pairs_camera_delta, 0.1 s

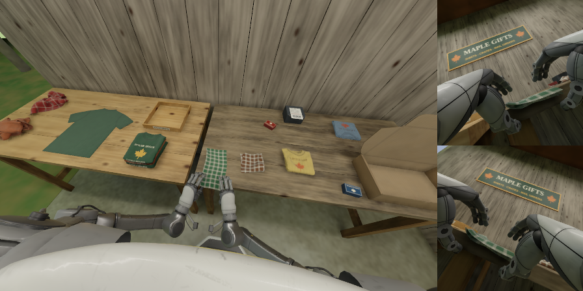R 12 209 761, -18 -38 91, 7 -93 -37, 73, tips 11 7 134, 25 95 135, 7 96 135, -11 96 131. L -85 196 769, 43 -30 85, -8 93 37, 71, tips 12 -9 134, 24 -96 136, 7 -96 136, -11 -95 131. Base. Head 9 52. Camera 733, 0 -62 -78

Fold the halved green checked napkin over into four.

R: position x=-1 y=+1 z=-1 grip=-9 thumb thumb_x=+1 thumb_y=+4 thumb_z=+0 index index_x=+0 index_y=-5 index_z=+0 middle middle_x=+0 middle_y=-5 middle_z=+0 ring ring_x=+0 ring_y=-5 ring_z=+0 | L: position x=+0 y=+1 z=+0 grip=-5 thumb thumb_x=+0 thumb_y=-2 thumb_z=+0 index index_x=+0 index_y=+3 index_z=+0 middle middle_x=+0 middle_y=+5 middle_z=+0 ring ring_x=+0 ring_y=+4 ring_z=+0 | base forward=+0 left=+0 turn_left=+0.0
